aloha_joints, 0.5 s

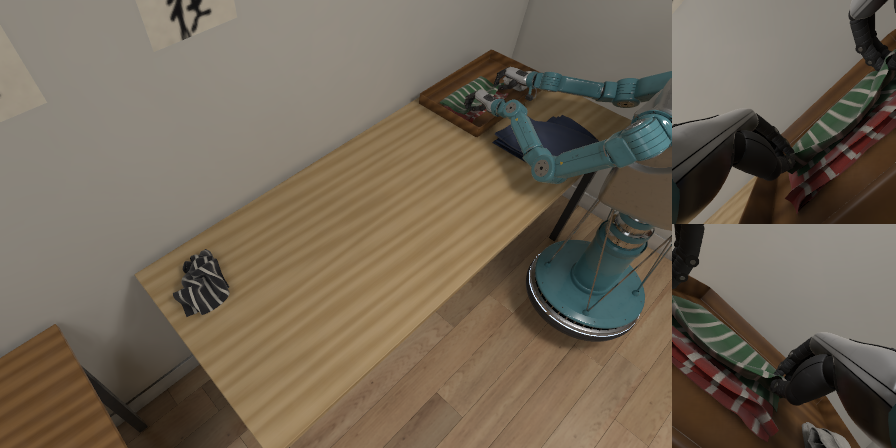R joints 53 11 -46 70 -17 -42 57, 727 -95 52, 56 3 -83, 83 5 56, 0, tips 18 41 123, 22 56 125, 4 56 124. L joints 44 7 -33 76 -19 -41 44, 713 107 52, 56 -2 -83, -83 4 -56, 0, tips 14 -43 123, 20 -56 125, 4 -54 124. Torso joints 243. Base. Camera -110 1515 1223, 48 -40 -78, -66 -76 -2
[0.774, 0.123, -0.579, 1.332, -0.331, -0.723, 0.772, 0.00, 0.014, -0.043, 0.123, 0.020, -0.056, 0.125, 0.004, -0.054, 0.124, 0.917, 0.189, -0.803, 1.230, -0.300, -0.729, 0.988, 0.00, 0.018, 0.041, 0.123, 0.022, 0.056, 0.125, 0.004, 0.056, 0.124, 0.243, 0.000, 0.000, 0.000]

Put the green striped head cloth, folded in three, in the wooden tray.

[0.755, 0.110, -0.584, 1.339, -0.398, -0.758, 0.835, 0.00, 0.017, -0.057, 0.116, 0.020, -0.044, 0.120, 0.005, -0.051, 0.122, 0.882, 0.177, -0.788, 1.253, -0.365, -0.767, 1.026, 0.00, 0.018, 0.056, 0.117, 0.020, 0.045, 0.121, 0.005, 0.051, 0.123, 0.244, 0.000, 0.000, 0.000]
